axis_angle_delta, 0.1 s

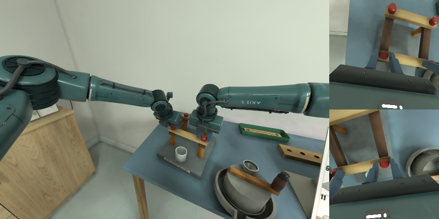R 527 -128 144, 23 -13 -96, -48 -88 0, 33. L 598 3 147, 50 -28 -82, -49 -87 0, 31. Base. Camera 121 7 476, 89 7 -45, 8 -100 0

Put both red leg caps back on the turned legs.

right gripper: 4.1
left position: 0.0 0.0 0.0; gripper: 4.1
base: 0.0 0.0 0.0
